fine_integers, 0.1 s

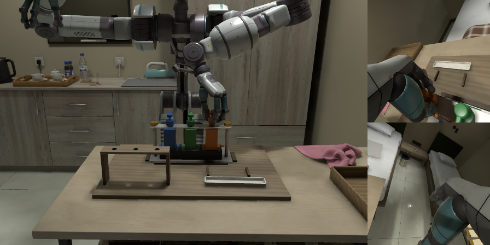R 531 -510 522, 0 0 -100, 91 -42 0, 119, tips 21 -14 152, 30 130 154, 6 130 155. L 653 132 182, 1 2 -100, -71 -71 -2, 20, tips 20 -35 153, 34 -75 154, 8 -75 155. Base. Camera 1794 46 535, -95 -2 -31, -2 100 0
53133,-50950,52190,-26448,-16932,-57,11900,2136,-1358,15191,2992,12959,15360,579,13027,15452,65347,13194,18169,-28828,11965,-99,2009,2012,-3457,15284,3406,-7496,15437,835,-7516,15460,0,0,0

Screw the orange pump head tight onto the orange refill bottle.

53138,-50946,52188,-26446,-16933,-57,11900,2125,-1353,15192,2996,12954,15362,572,13023,15453,65353,13193,17575,-28826,11969,-109,504,2209,-5735,14599,3195,-6354,15061,871,-6438,14927,-12,8,1
